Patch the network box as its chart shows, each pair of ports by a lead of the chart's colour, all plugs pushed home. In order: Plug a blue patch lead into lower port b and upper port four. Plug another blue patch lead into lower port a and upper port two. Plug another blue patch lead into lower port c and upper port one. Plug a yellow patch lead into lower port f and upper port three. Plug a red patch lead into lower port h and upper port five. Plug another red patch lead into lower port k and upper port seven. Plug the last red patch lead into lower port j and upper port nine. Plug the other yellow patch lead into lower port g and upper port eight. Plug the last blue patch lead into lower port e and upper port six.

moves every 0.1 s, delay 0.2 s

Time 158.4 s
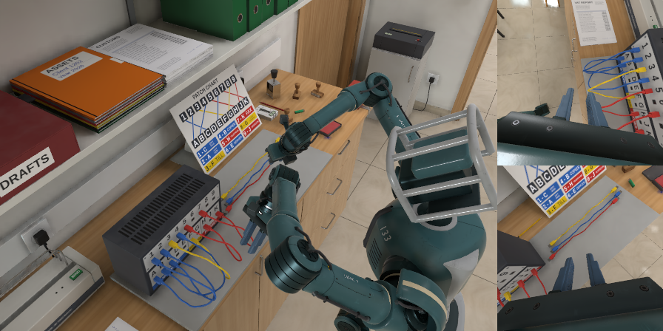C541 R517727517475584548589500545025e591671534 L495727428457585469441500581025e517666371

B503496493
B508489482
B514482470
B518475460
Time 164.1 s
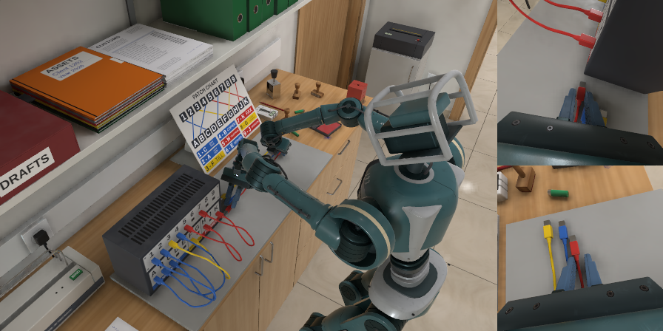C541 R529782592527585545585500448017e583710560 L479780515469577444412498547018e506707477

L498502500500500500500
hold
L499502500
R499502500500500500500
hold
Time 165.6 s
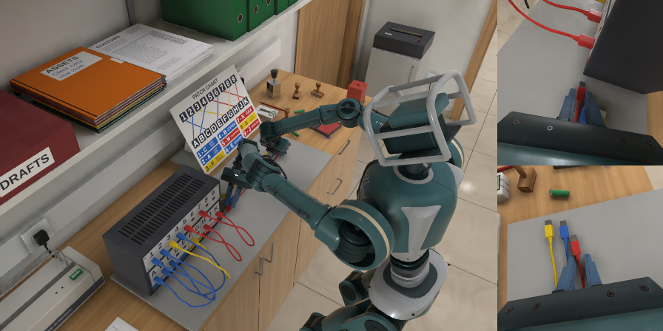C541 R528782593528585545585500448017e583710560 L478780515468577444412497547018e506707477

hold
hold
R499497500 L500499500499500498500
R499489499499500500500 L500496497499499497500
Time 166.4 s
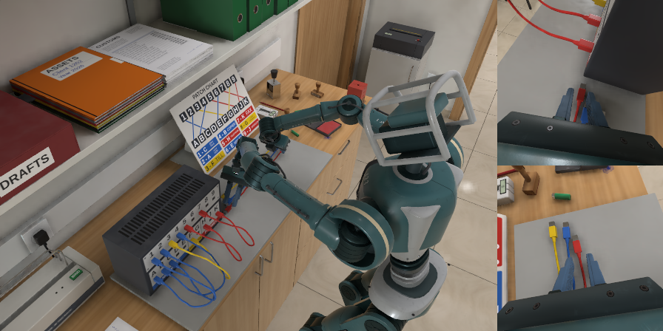C541 R527776591527586543585500448024e584707560 L479776515471578445411500547025e505705476

R495492493 L504492508
hold
hold
hold
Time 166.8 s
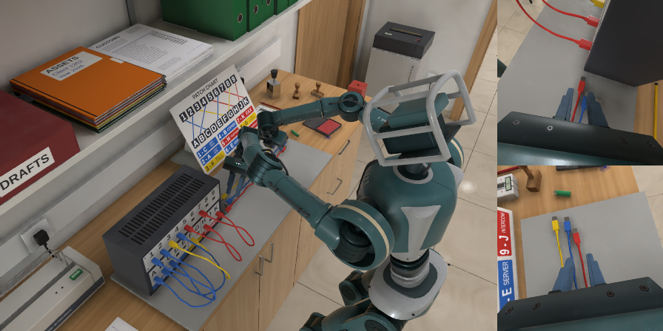C541 R524770586525588540585500448024e583703559 L482770520473581448411500546025e507702478

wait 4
R502504503497500502500 L505504511503502499500
R503508506495499503500 L510508521505504497500
R503509507495499503500 L513509523505504497500
R502508505495499503500 L511508520505503498500
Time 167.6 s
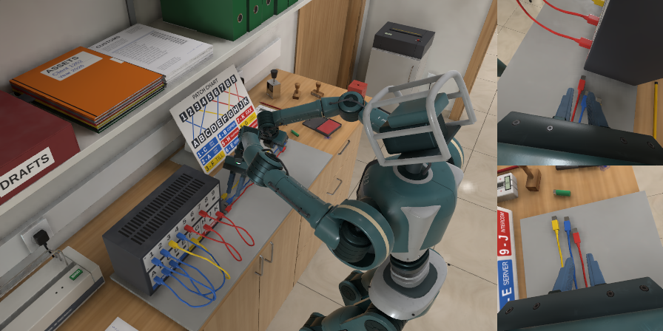C541 R524770587524589539585500448024e584703560 L482771522473582449412500547025e508703478

R501505502 L505506512
R501503501 L501504504501501499500
R500502500 L500502500
hold
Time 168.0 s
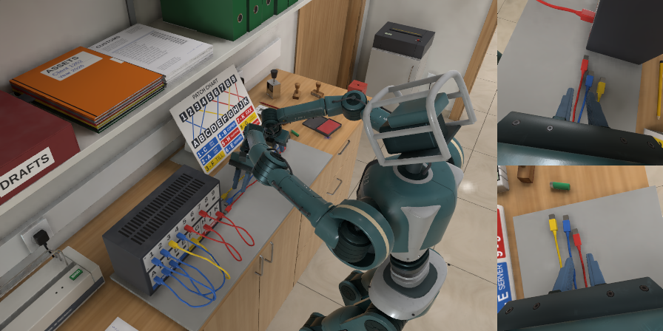C541 R525774589520592533586500449024e587705563 L487774530473586456414500551025e511706482

L500500500
hold
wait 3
R499500499
hold
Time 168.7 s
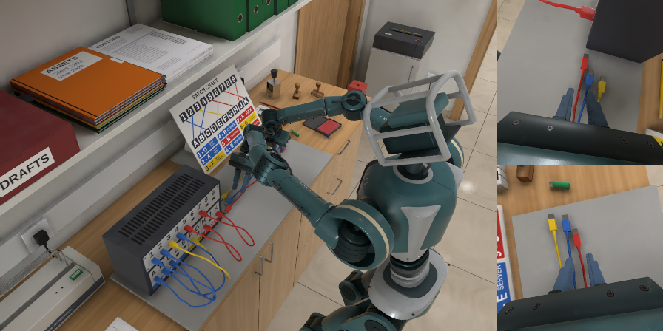C541 R525774589520592533586500449024e587705563 L487775530474586456414500552025e511706482

R500500500
hold
hold
R504507505501500499495 L502507501499500501492
R507514509503500498500 L504514502497499502500
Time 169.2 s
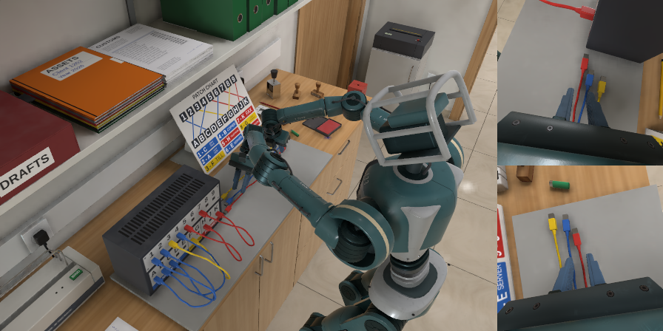C541 R525774589520592533586500449024e587705563 L487775530474586456414500552025e511706482

R506516508 L504514501
R504512505501500499500 L501511499499500501500
R503509503 L499510497
R501509502 L499509498
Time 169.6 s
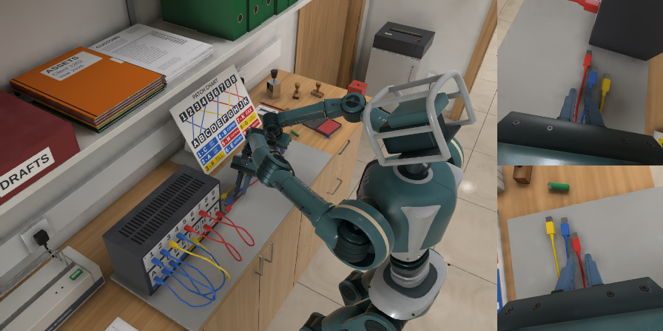C541 R527779592521591536586500449019e587708564 L488779531473584454414500551017e514710485

L499505499
R500502501
hold
L499504499
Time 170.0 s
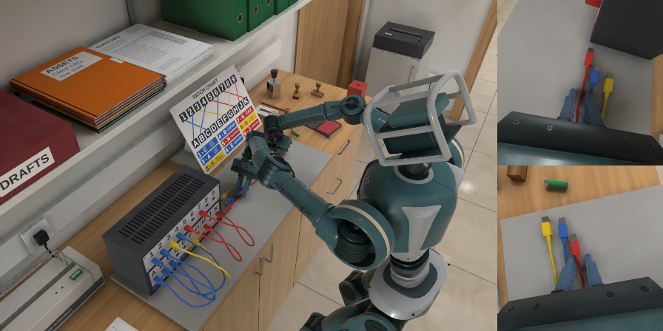C541 R528782593522591536586500449019e587710564 L488782530472584454414499551017e514712485

R500501501500500500520 L499504499499500500517
R500500501 L499502499
R499499501 L498500499
L496500500
R499499500 L497500500
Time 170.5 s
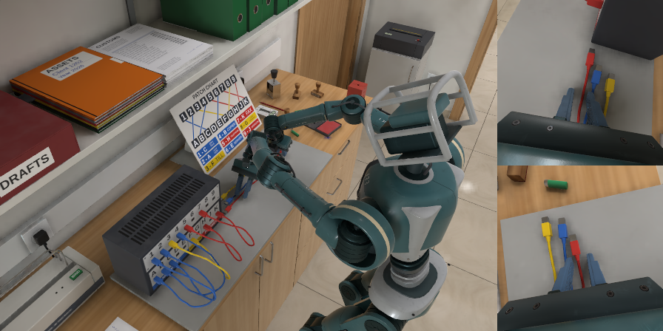C541 R528782593521591536586500449030e587709564 L489782530471583453414500551029e514712485

hold
R500500500500500500481 L498500500500500500487
R500500500 L499500500
hold
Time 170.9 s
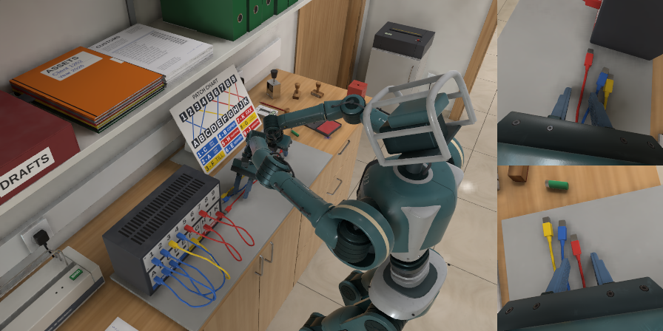C541 R528782593521591536586500449039e587709564 L488782530472584453414500551033e514712485

hold
hold
hold
hold
hold
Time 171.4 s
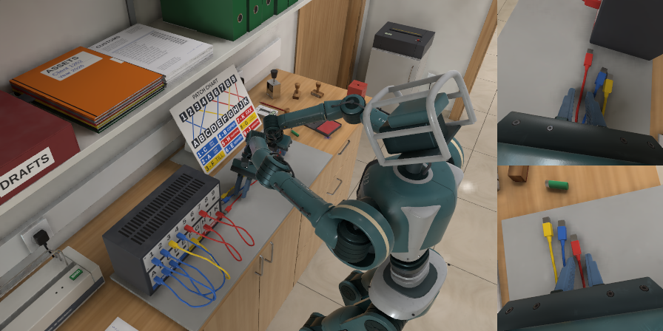C541 R528781593521591536586500449020e587709564 L488782530472584453414500551020e514712485

R500500500501500499500 L499500499
R500500501502500498500 L497500497498500501500
R501500502503500498500 L496501495497500502500
R501500503504500498500 L496501495497500502500
R501500502504500498500 L496500495497500502500
R501500502503500498500 L496500495496500502500
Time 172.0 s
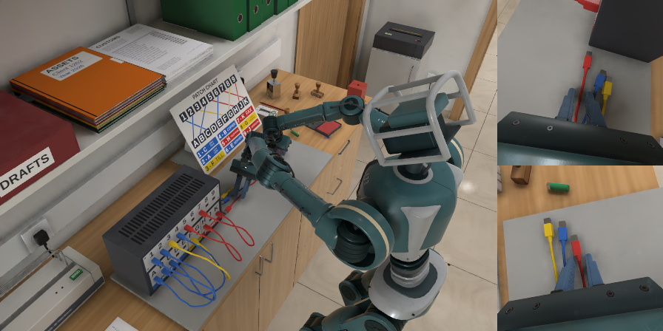C541 R528781593523589538586499449020e586709563 L487782529470582451414500551020e514712485

R501500502503500498500 L496501495496500502500
R500500502503500498500 L497501495497500502500
R501500502503500498500 L495500494497500502500
R502500504 L493500490
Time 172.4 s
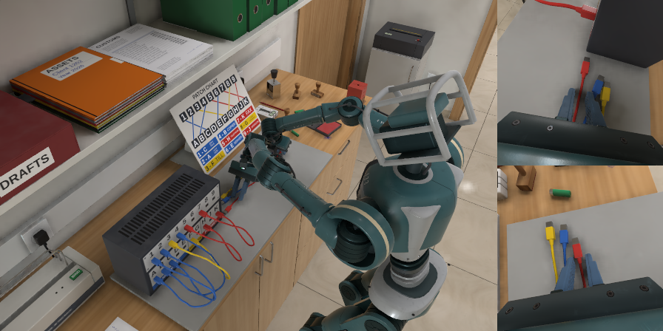C541 R529781594526586543586500449020e585710561 L485782526468578447414500551020e515714485

R502500505 L492500487
R503500505 L492499485
R503500504 L492500485
R503500505 L492500486
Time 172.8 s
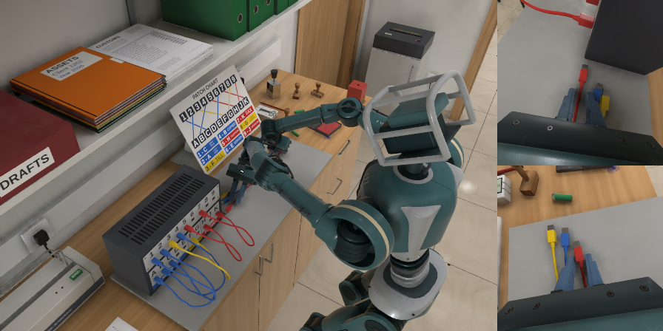C541 R529781596528585545586499449020e584710561 L482782522467576445414499551020e512712483

R503500505 L491500486
R502500504 L492500488
R501500502 L496501494
R501501501
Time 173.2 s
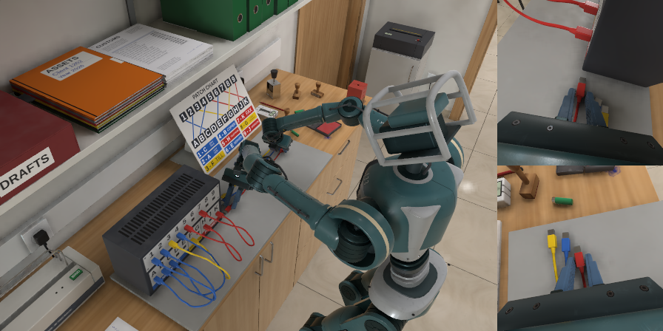C541 R531781598528585545586499449020e585710562 L478782516467576445414499551020e506709478

hold
hold
hold
R500500500500500500480 L500501500500500500480
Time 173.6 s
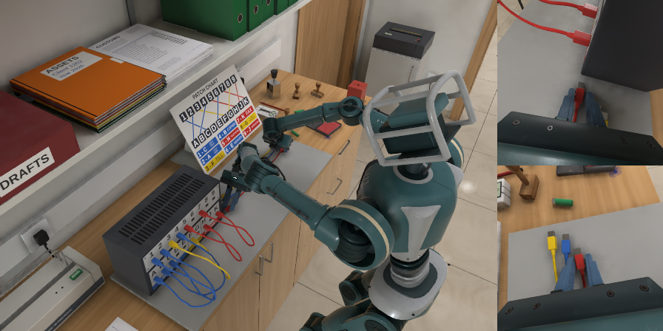C541 R531782599528585545586499449020e586710562 L477782514467576445414499551020e505708477

hold
L500500500
hold
hold
hold
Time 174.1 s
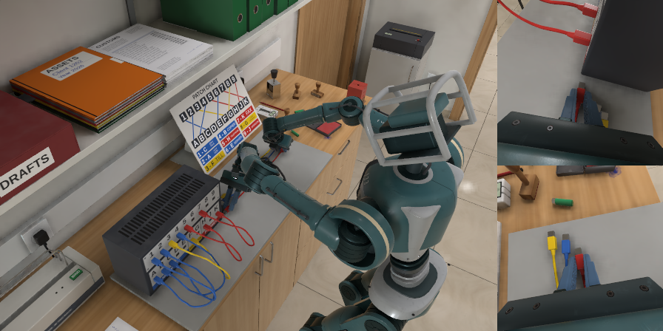C541 R531782598528585545586499449014e586710562 L477782514467576445414499551014e505709477

R500489499 L501488501
R500476498500499500500 L501474502500502500500
R505461497501495500500 L503459504500508500500
R511452496501491500500 L505450506499515500500
R515447495501488499500 L507446509499521501500
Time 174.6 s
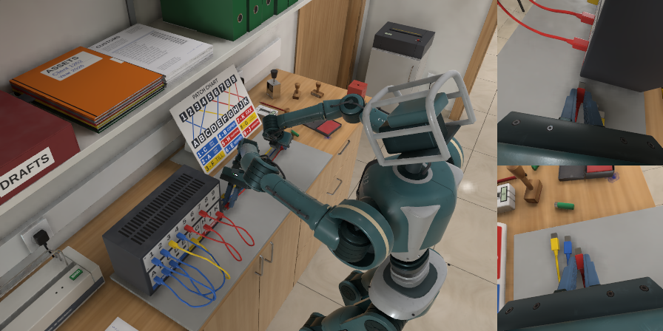C541 R531776598527585546586500449014e587707563 L477777515466576445415499552014e505705476

R518448494502485499500 L508448511498526502500
R518452491502483499500e535460507 L510452514498529502500e509459488
R518459489502482499500 L513459516498530502500
R518466488503482499500 L514466518499531502500
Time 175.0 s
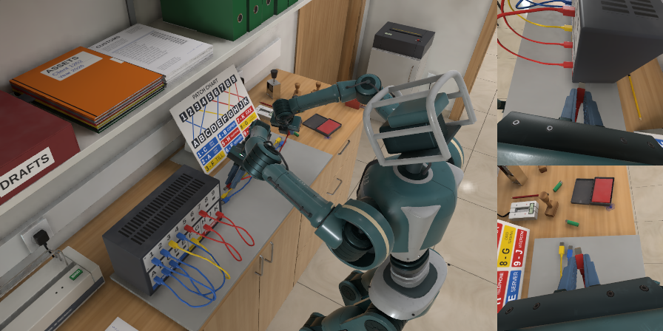C541 R537754596518583552594500466014e600689569 L480754518449575457435499576014e505687471

R516472488503483499500 L515472518499531502500
R513476487503483499500 L516476518500531503500
R512479486502482500500 L517479519500531503500
R511483486502482501500 L519483520500531503500
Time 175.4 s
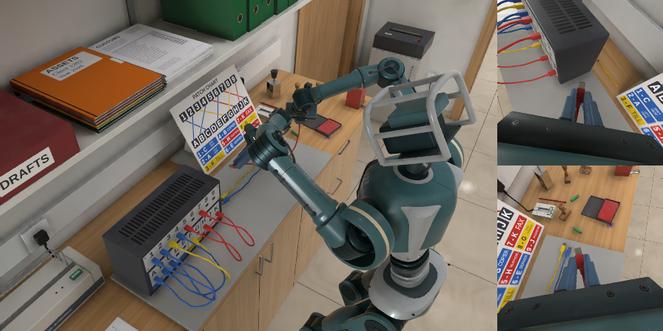C541 R544740591505581559599500490014e615677571 L486740525434572480471500596014e509674465

R510487486503482501500 L521486521501531502500
R508490486503482500500 L522490520501531502500
R507492485502482500500 L523493520501531503500e496495485
R506494485502483501500 L523495520502530503500e495497486
